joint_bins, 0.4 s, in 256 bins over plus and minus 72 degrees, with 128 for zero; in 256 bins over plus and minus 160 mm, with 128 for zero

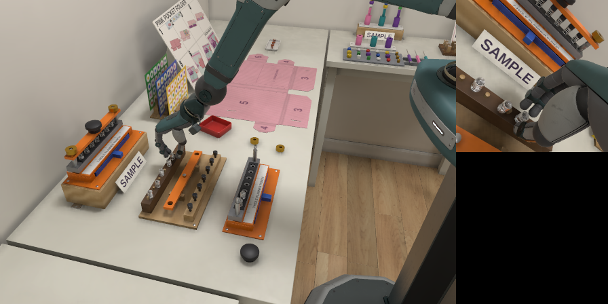R joints 15 70 83 -10 0, 684 -148 862, 0 0 -100, 97 -26 0, 17, tips 15 30 124, 24 62 125, 6 62 125. Torso joints 801. Base. Camera 469 657 1486, 6 -79 -60, -100 -8 0

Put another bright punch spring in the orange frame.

128 128 128 128 128 11 128 132 128 128 123 128 128 123 128 128 128 128 128
